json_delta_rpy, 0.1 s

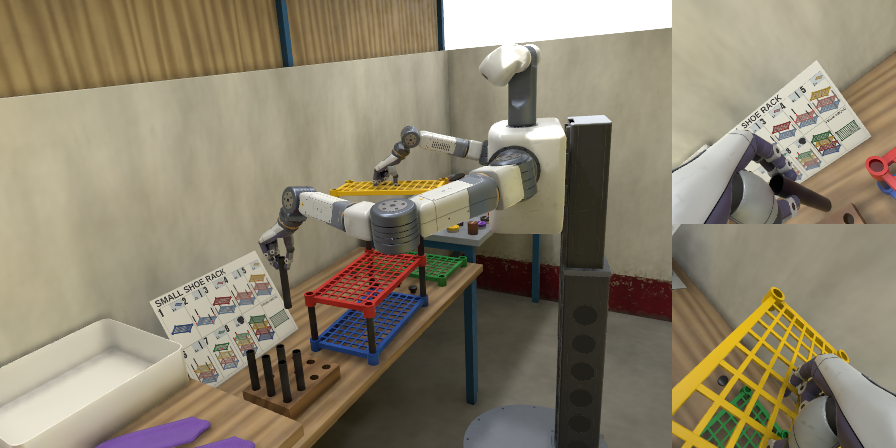R 550 -450 352, 0 1 -100, 100 2 0, 34, tips 16 12 124, 16 76 125, 6 45 63, -10 43 56, -22 42 51. L 668 276 330, 0 0 -100, -96 28 0, 14, tips 15 -31 124, 24 -59 125, 7 -60 125, -10 -41 56, -22 -42 51. Base. Camera 50 1474 848, 33 -89 -30, -94 -32 -10

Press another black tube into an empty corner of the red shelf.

{"right": {"grip": 0.19}, "left": {"position": {"x": -2.6, "y": -13.9, "z": 4.0}, "rotation": {"roll": 0.0, "pitch": 0.0, "yaw": -3.9}, "grip": 0.00}}
